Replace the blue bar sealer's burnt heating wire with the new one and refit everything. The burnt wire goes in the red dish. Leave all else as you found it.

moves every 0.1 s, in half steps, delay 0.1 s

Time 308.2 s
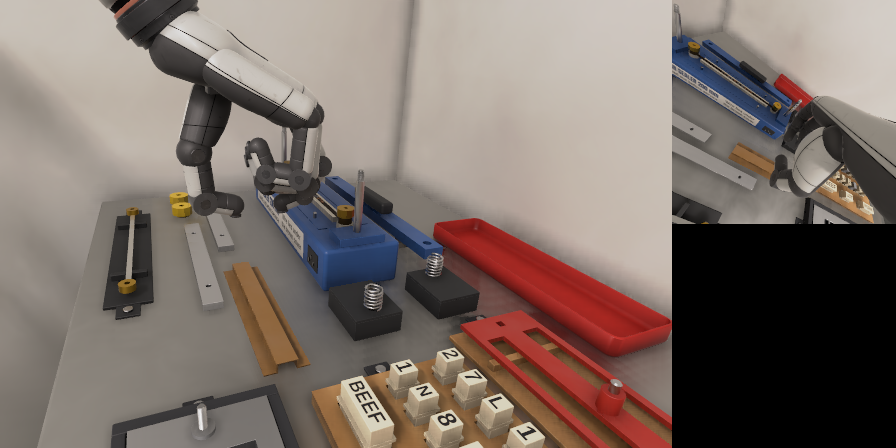C522 R479542354500600500592500538015t524541655i524593657m509562605r486557594l470556584e364474279

hold
hold
R500500500
R500502502
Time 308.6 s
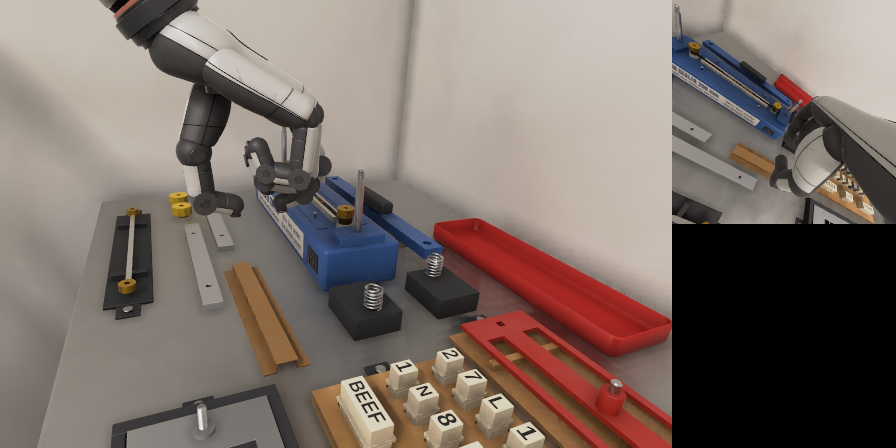C522 R479542354500600500592500539015t524541655i524593657m509562605r486557594l470556584e364474279

hold
hold
hold
Rt500499501i500502503m499500501
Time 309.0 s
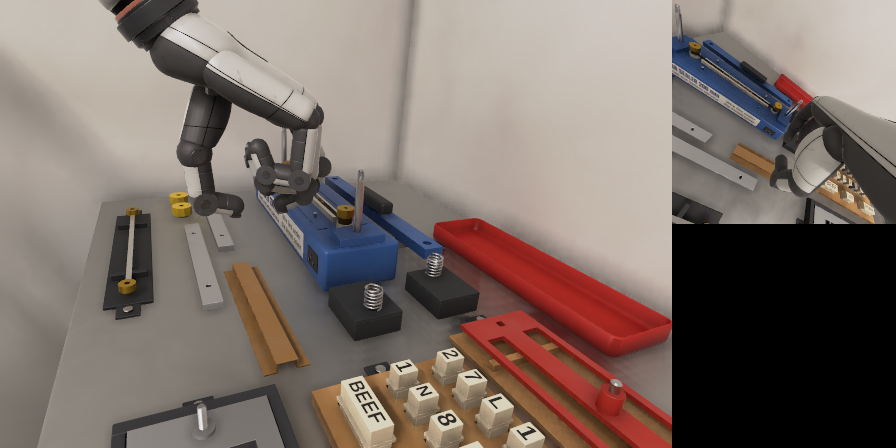C522 R479542355500600500592500539015t524541655i524593657m509562605r486557594l470556584e365474279

Rt500490511i499513514m499501516r499500505l500499502
Rt499471521i500533521m498513544r499502535l502495518
Rt501453519i500545516m497553565r495537571l499512553
Rt499458509i503535506m498582553r495573571l491558566
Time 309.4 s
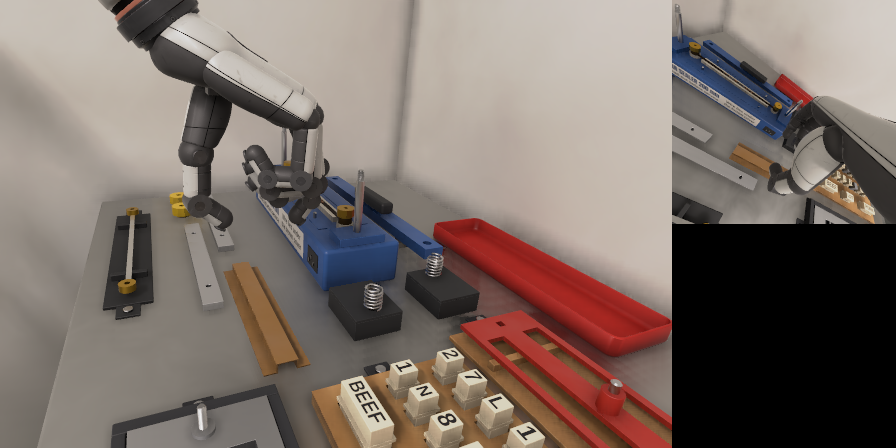C522 R479542355500600500592500539051t524521672i523618676m507567638r486556617l471551597e365474279

Rt498475500i504516500m499571525r496587539l488588542
Rt497489497i504508498m500530503r501548510l491575507
Ri504505499m500512499r502523497l499533493
Rr501509498l501511495
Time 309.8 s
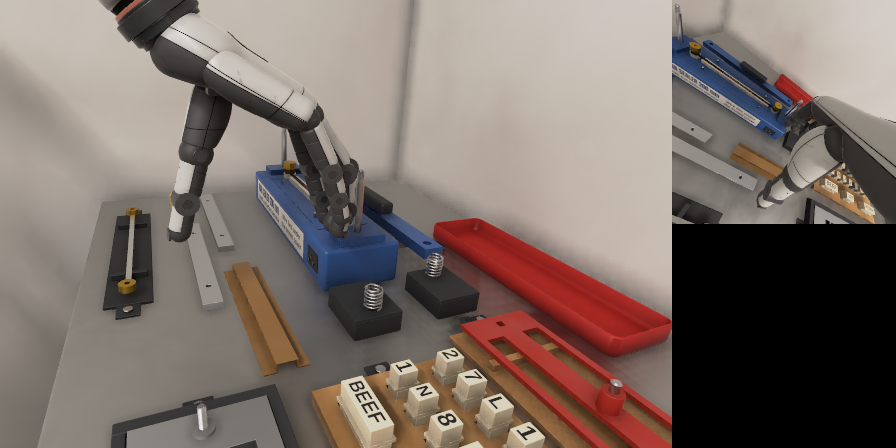C522 R479542355500600500592500539136t522486676i528647677m506643678r482641675l460639650e365474279

Rt500499500l500506497
Rm500501500
hold
R502492500t500512502i500495501m500494500r500495500l500496502
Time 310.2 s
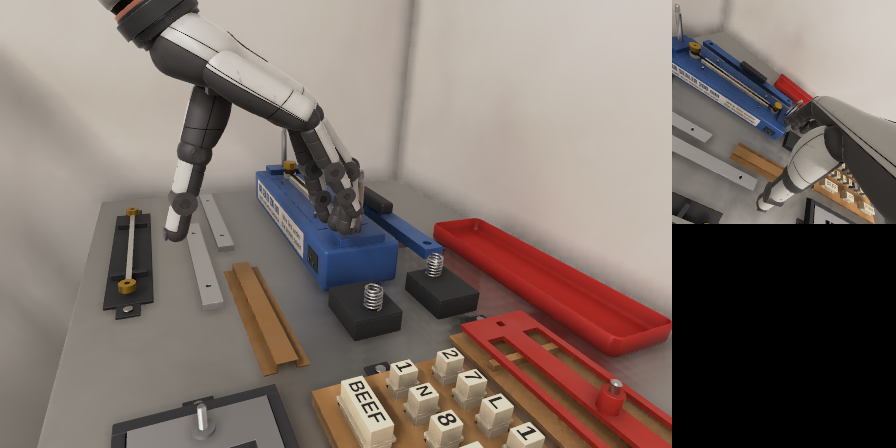C522 R479542355500600500592500539136t521484675i530646678m506649678r482649673l460647646e365474279

R502480504i500489501m500489500r500489500l501492504
R501472508t500511501i500491500m500488500r500489500
R501470510t500510500m500488500r500489500l500496502
R501470508t500510500i500494499m500488500r500489500l500496502
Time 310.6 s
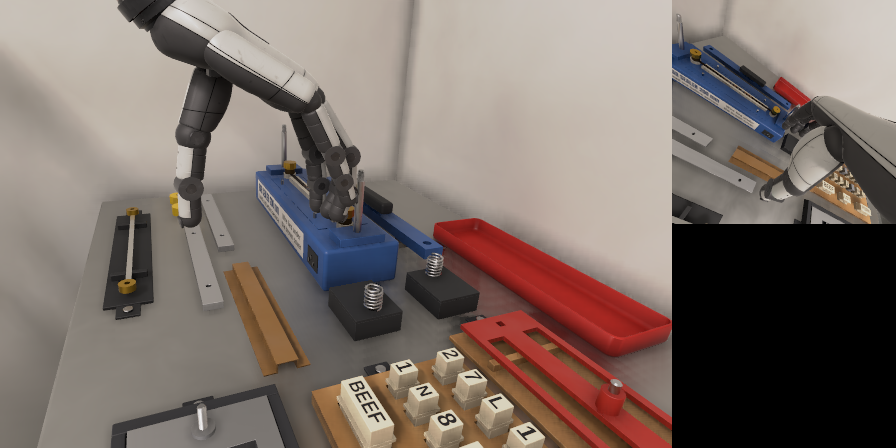C522 R479538356500600500592500539118t521497677i530635679m506637678r482638673l461639650e365474279

R499470508t500510500i500490500m500488500r500489500l500496502
R501470510500498500500t500510500i500490500m500488500r500489500l500495502
R503470512t500510500i500490500m500488500r500488500l500493503
R505472513500498500500t500509500i500490500m500488500r500488500l500493503
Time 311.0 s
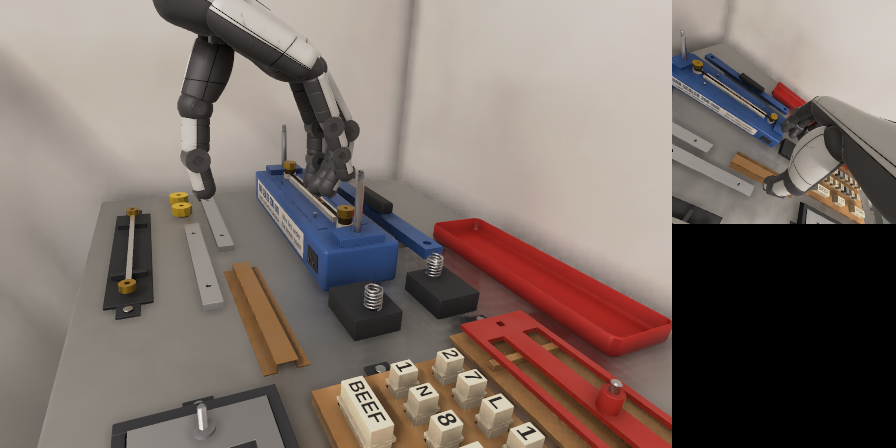C522 R479531358500600500592500539092t522510677i530625678m506622678r482624673l461634652e367474280

R509476515500496500500t500509500i500490500m500488500r500488500l500490502
R512480517500494500500t500508500i500489500m500488500r500488500l501490501
R516484520500492500500t500509500i500488500m500488500r500488500l500488500
R518488522500492500500t500509500i500487500m500488500r500488500l500488500
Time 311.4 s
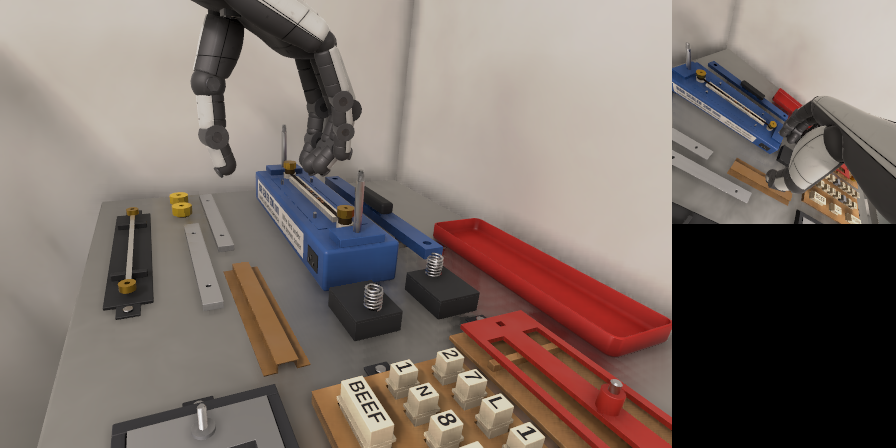C522 R481526362500600500591500542066t522521677i530611679m506606678r482608673l461621655e370473282

R520492522502492500500t500509500i500487500m500488500r500488500l500488500
R520496522502490500500t500510500i500486500m500494500r500489500l500488500
R522498520502490500500t500511500i500493500m500494500r500494500l500488500
R522500520500490500500t500512500i500494500r500496500l500488500
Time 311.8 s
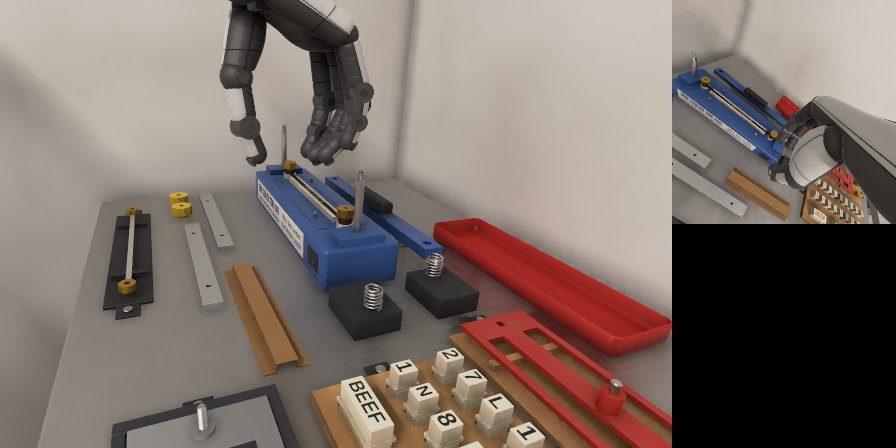C522 R486525367500600500587501549040t522533677i530594679m506594678r482593673l461605655e375472286

R520500522500490500500t500503499i500496499m500496499l500491500
R520500522502490498500t500501500i500498500m500499500l500499500
R520500520502490498500t500501500i500499500l500498500
R520498520502490500500t500506499i500498499m500499500
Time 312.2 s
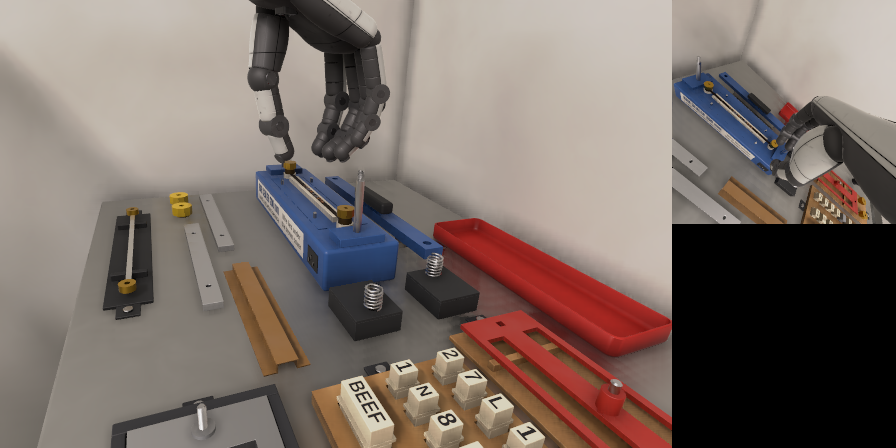C522 R490525372500600500583500556030t521539677i530590678m506590678r482591673l461596655e381471290

R520498522502490500500t500503500i500500499m499500500
R522500522500490500500i500501500m499500500
R522500520500490498500m500501500
R520502520502490498500m501500500
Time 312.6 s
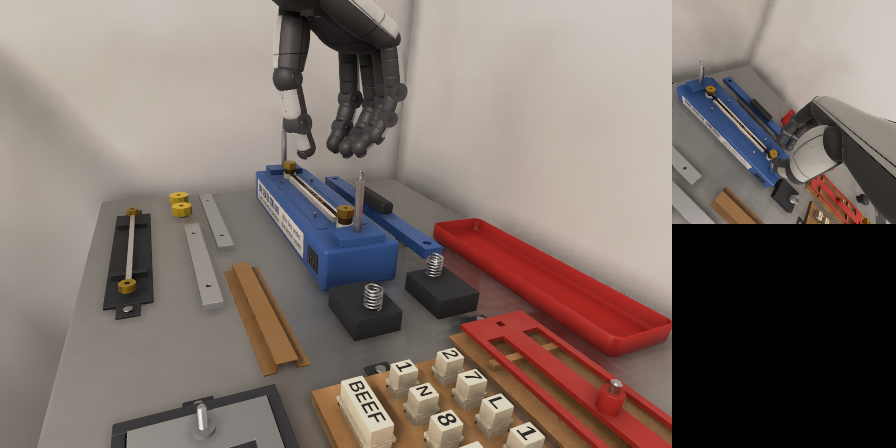C522 R495525377499600499578501562026t522542677i530590678m505590678r482591673l461594655e387471294

R518504520502490500500
R516512516502492500500
R511522511500494500500
R505526507
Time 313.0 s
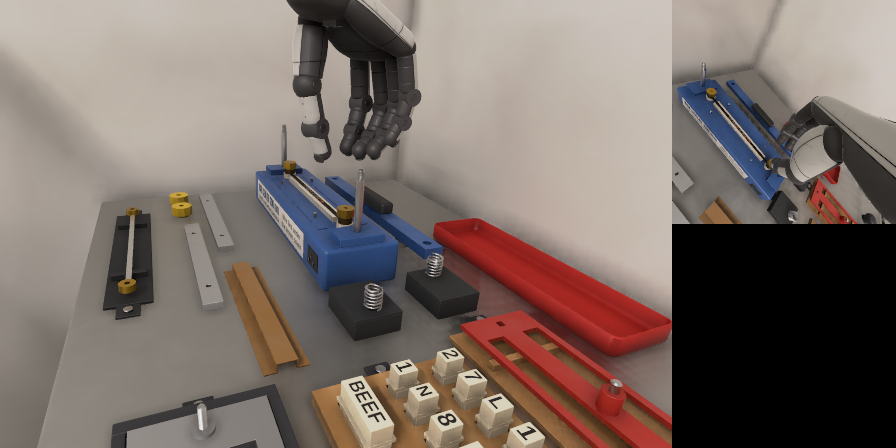C522 R499527381500600500574500567027t521542677i530590678m506590678r482591673l461594655e392471298

R502528502
R498528498502500498500
R498530498
R498530498
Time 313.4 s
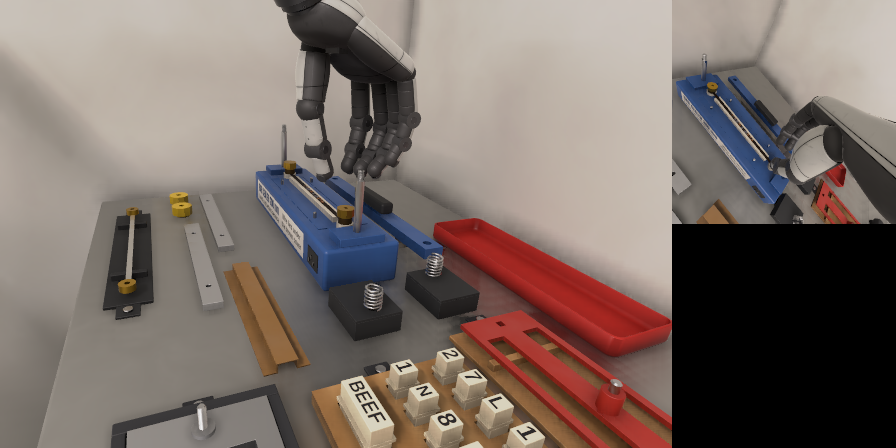C522 R500534382500600500573500568027t521542677i530590678m506590678r482591673l461594655e393471298

R498530498
R498530498
R500528498
R500528500
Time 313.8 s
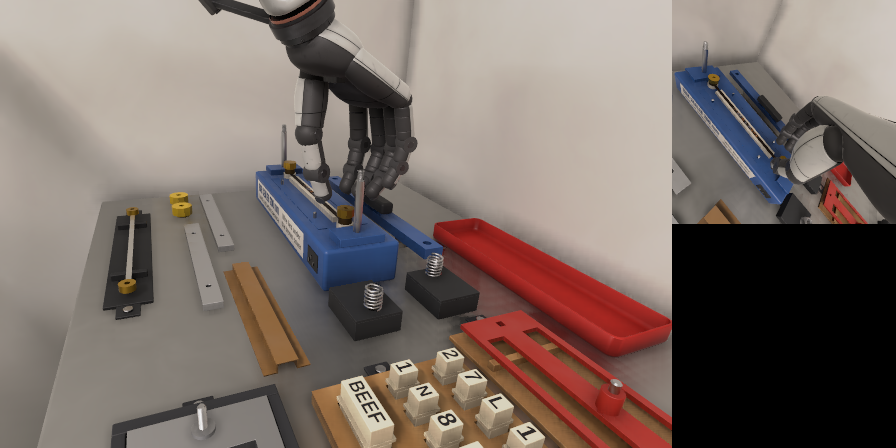C522 R500541382500600500573500568027t521542677i530590678m506590678r482591673l461594655e393471298

R498528500
R498520498
hold
hold
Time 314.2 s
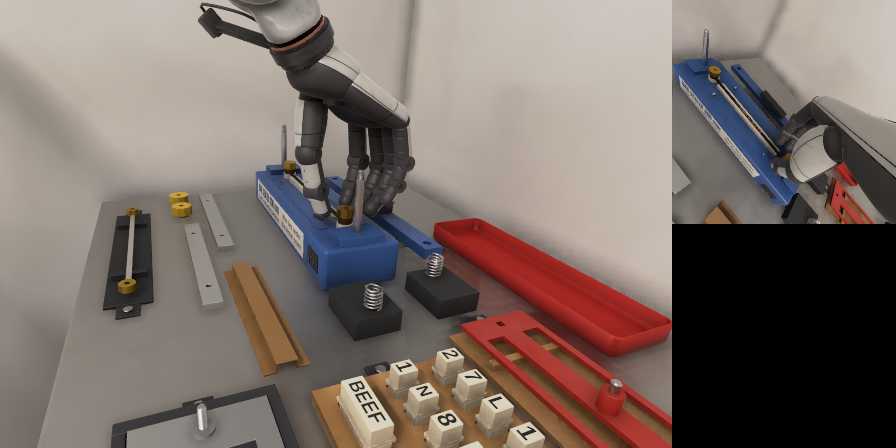C522 R500546382500600500573500568027t521542677i530590678m506590678r482591673l461594655e393471298

hold
hold
hold
hold
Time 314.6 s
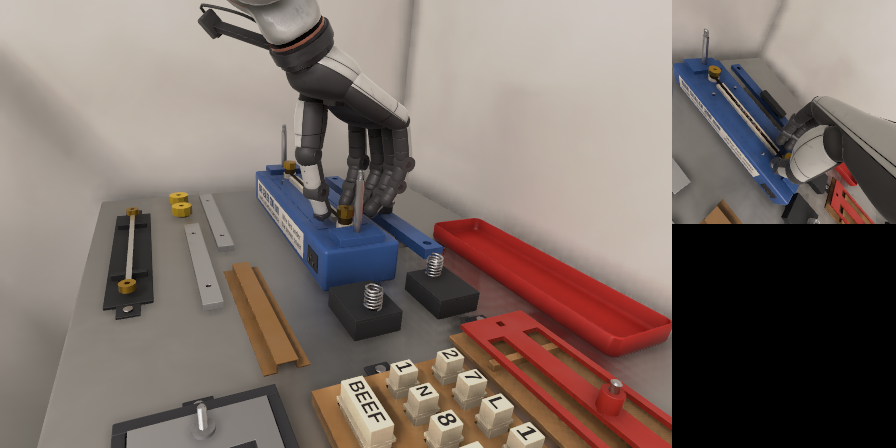C522 R500546382500600500573500568027t521542677i530590678m506590678r482591673l461594655e393471298

hold
hold
R507500509
R519500514
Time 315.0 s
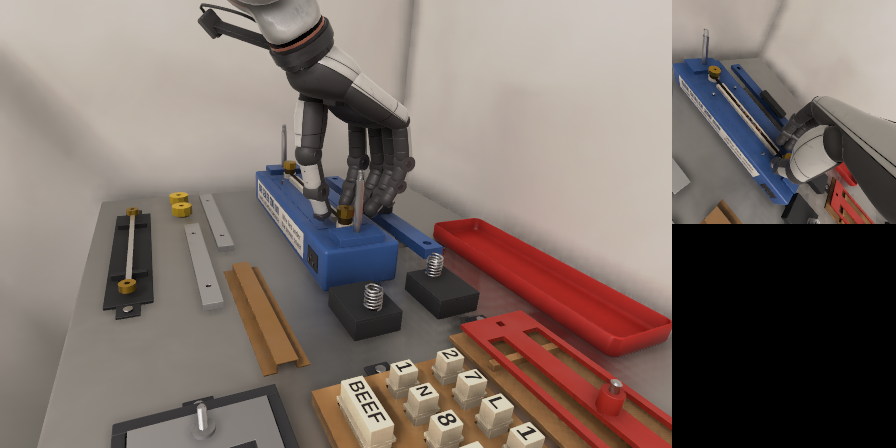C522 R500546382500600500573500568027t521542677i530590678m506590678r482591673l461594655e393471298

R535500488
R543500450
R515500431t494502499
R478500439t491507498
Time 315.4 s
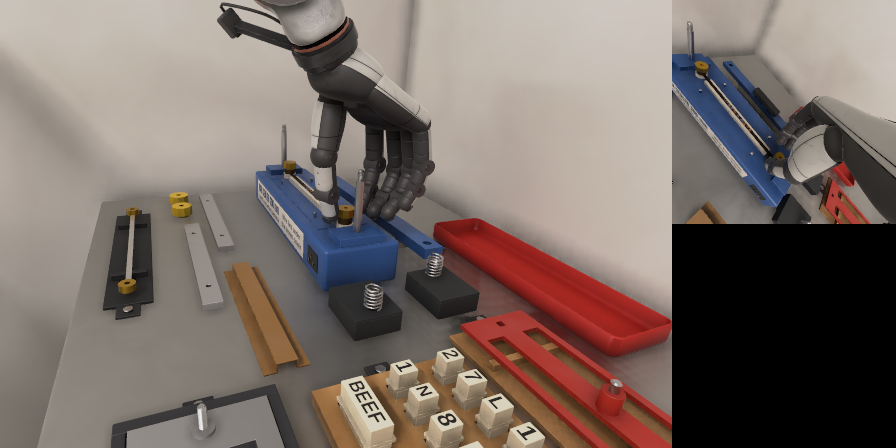C522 R506546378499600500573500568033t529536678i530590678m506590678r482591673l461594655e397472300

R444498492t490504499
R436502540t491498500
R476504558t498499500i500493498m500487496
R532500545t501499500i500497499
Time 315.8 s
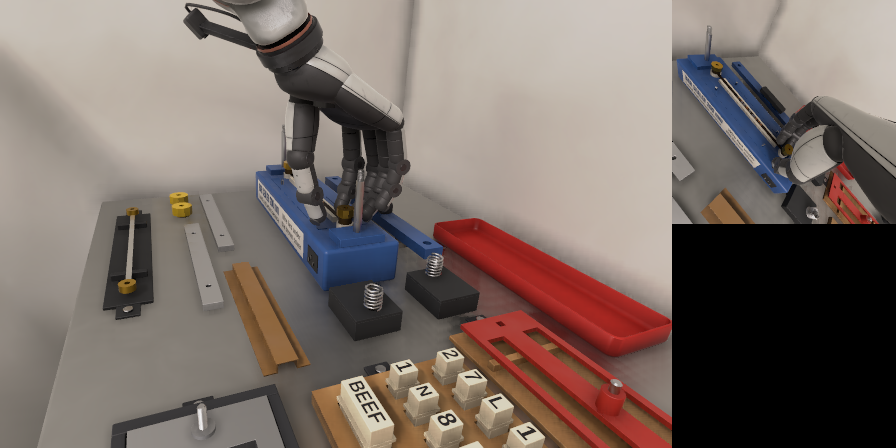C522 R497546379501600501573499568028t520544676i530591678m506596680r482591673l461594655e389471296

R560500500
R553498455i500501500m500501500
R515498431i500502501
R478498439t492507499
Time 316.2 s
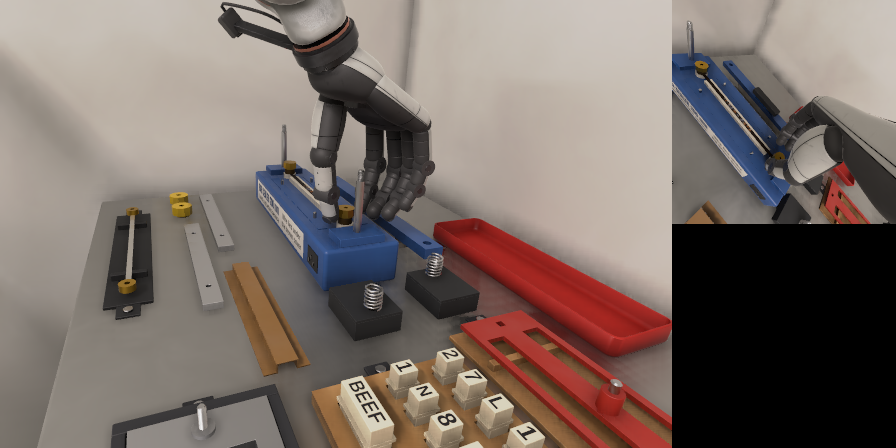C522 R506546378499600500573501568032t528536678i530590678m506589678r482591673l461594655e397472300

R445498490t490504499
R436500540t495500500r500496500l500495500
R474502560t499504499i500491498m501487496r500495500l500494500
R532500545t501498500i500498499m501492498r500501500l500501500
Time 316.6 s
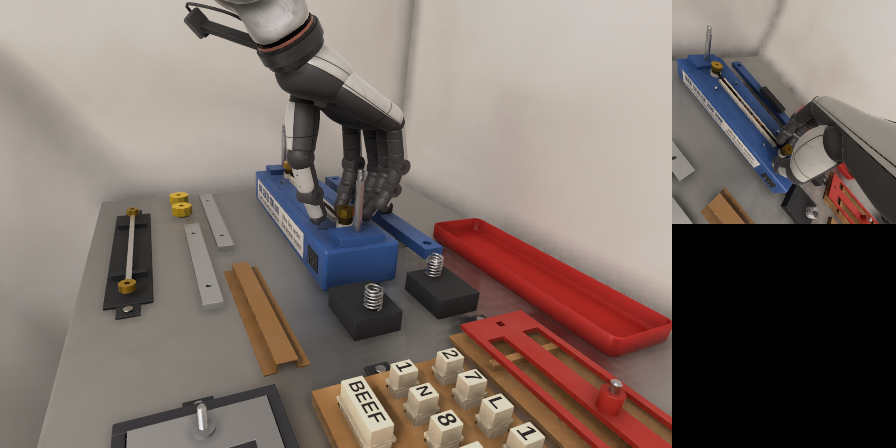C522 R497546379501600501573499568028t521544676i530591678m505596679r482588673l461591655e389471296

R560500500
R553498455t500497501
R515498431i500502501m500501500
R478498435t492506499
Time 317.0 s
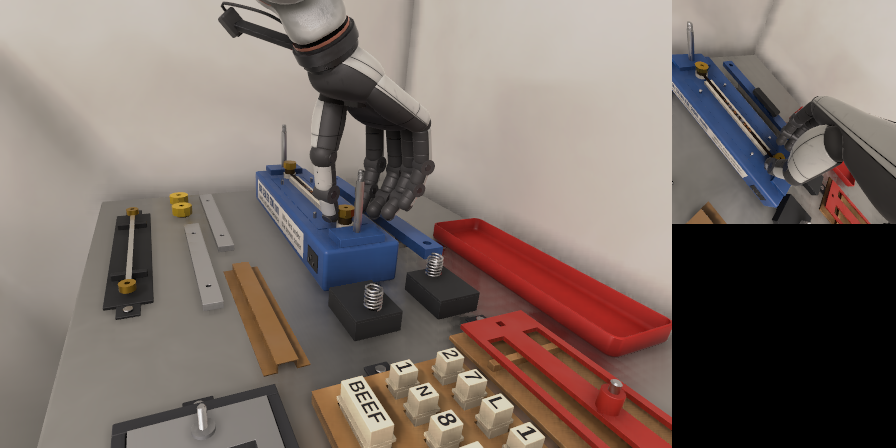C522 R506546378499600500573501568033t529535678i530590678m506590678r482591673l461594655e397472300

R445498490t490505499
R436500540t492499500m500493498
R474502558t498499500i500493498
R530498545i500497499m501491497
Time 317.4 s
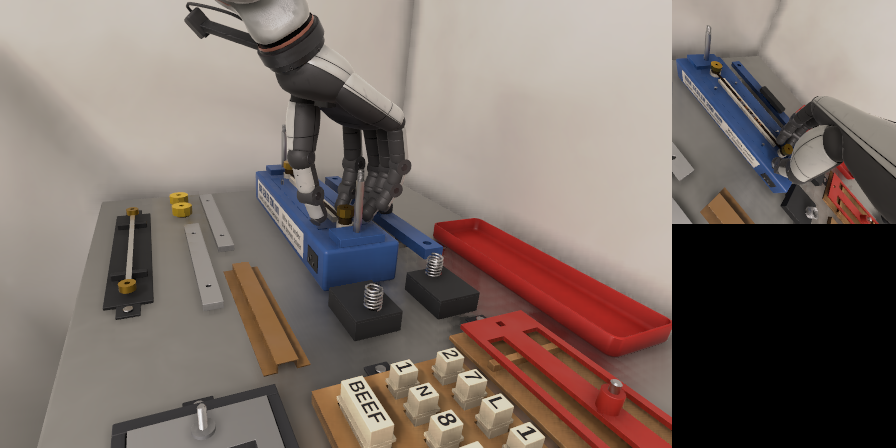C522 R497546379501600501573499568028t520544676i530591678m505596680r482591673l461594655e389471296

R558500500m500496499
R555500455i500501500m500499500
R515498431m500501500
R476496441t492510498m500501500
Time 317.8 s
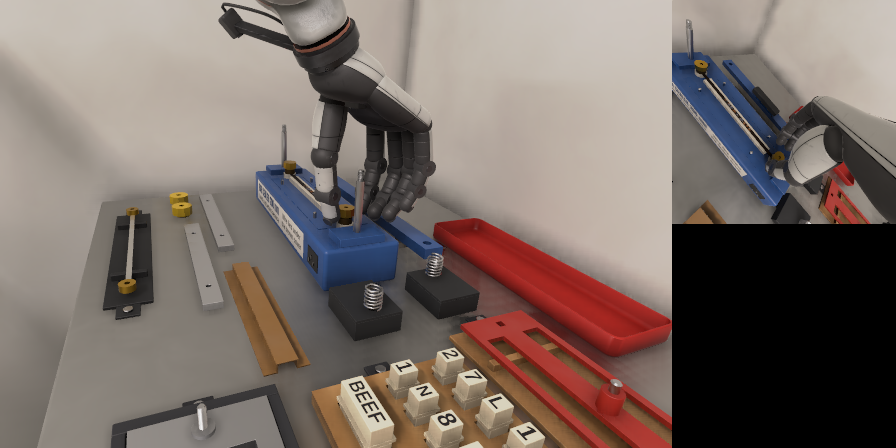C522 R506546377499600500573501568033t528536678i530590678m506589678r482591673l461594655e397472300

R445496490t490505499
R436500540t495500500
R474502558t500499500i500493499
R529498547t501498501i500497500m501491498
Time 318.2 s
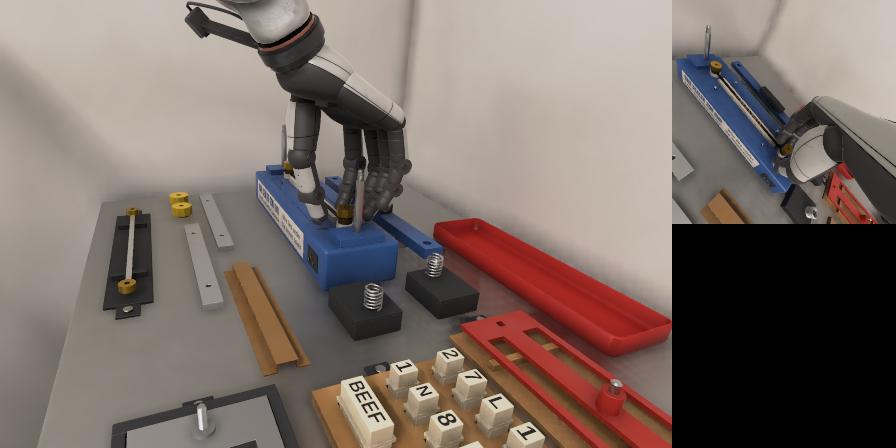C522 R497546379501600501573499568028t520545676i530591678m505596679r482591673l461594655e389471296

R560500500
R551500455m500499500
R515498431i500501500m500501500
R478498435t491506498m500502500
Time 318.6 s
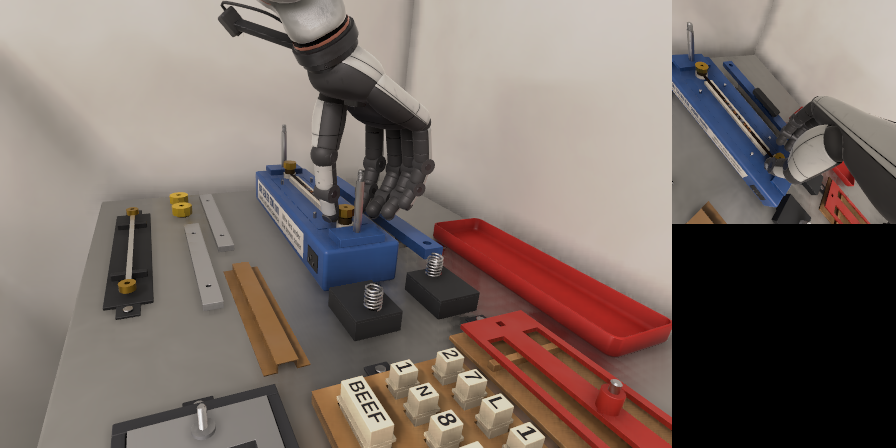C522 R506546378499600500573501568032t528535678i530590678m506589678r482591673l461594655e397472300

R445496488t490505498
R435500542t494499500i500499500m500492498
R474502560t499499500i500493498m500489496
R530500545i500497499m501491497
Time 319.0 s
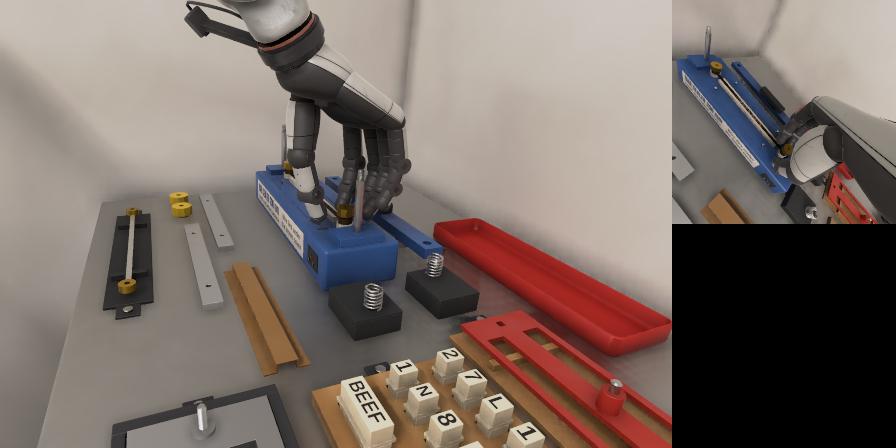C522 R497545380501600501573499568029t520544676i530591678m505596680r482591673l461594655e389471296

R559500498
R553498455m500499500
R515496433m500501501
R478496439t492509499
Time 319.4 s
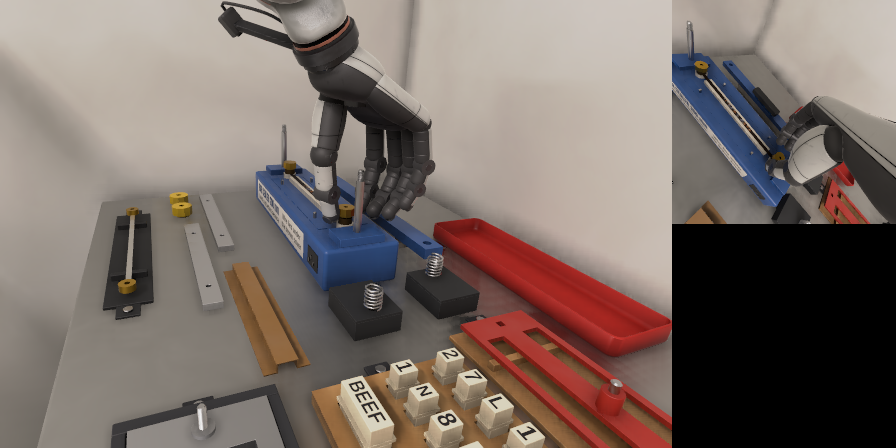C522 R506546378499600500573501568033t528535678i530590678m506589677r482591673l461594655e397472300

R445496490t490505499
R435498546t497501500i500498500
R478502562t500499500i500491499
R525504555
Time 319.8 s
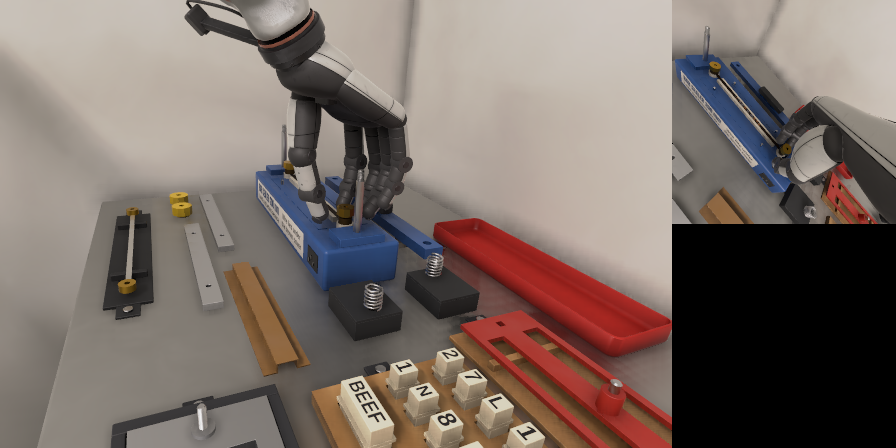C522 R497545379501600501574499568028t520544676i530591678m505596680r482591673l461594655e389471296

R535500528i500499500m500496499
R513498507m500499499
R498496498i500501500
Rm500501500
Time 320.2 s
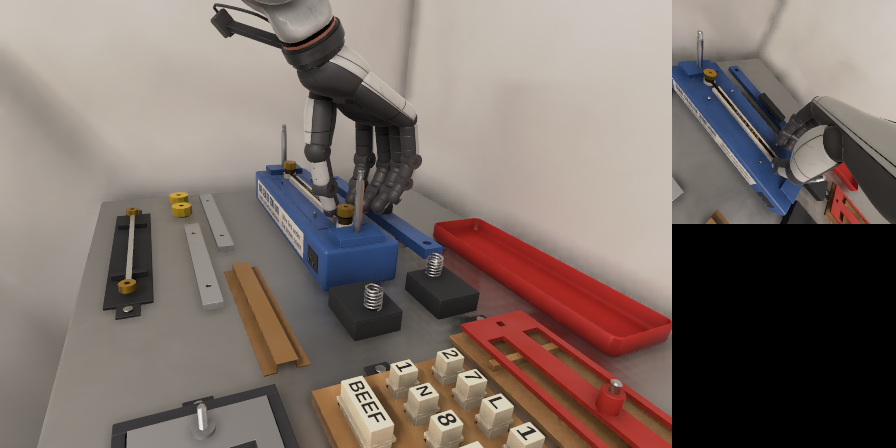C522 R502546385500600500573500568025t521543677i530589678m506589678r482591673l461594655e396472300

hold
hold
hold
R498496498
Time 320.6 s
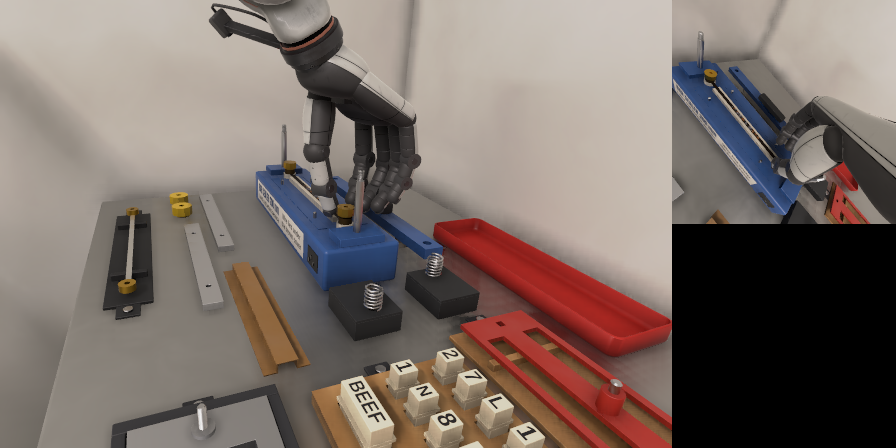C522 R502546385500600500573500568026t521543677i530590678m506590678r482591673l461594655e396472300

hold
hold
hold
R523500470
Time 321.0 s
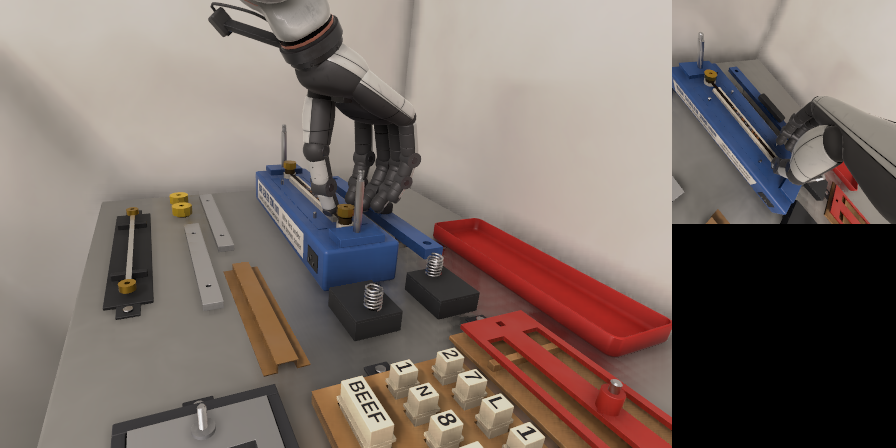C522 R502545385500600500573500568026t521543677i530590678m506590678r482591673l461594655e396472300

R540500442
R515498429
R478498439t492507499
R442498496t497504499
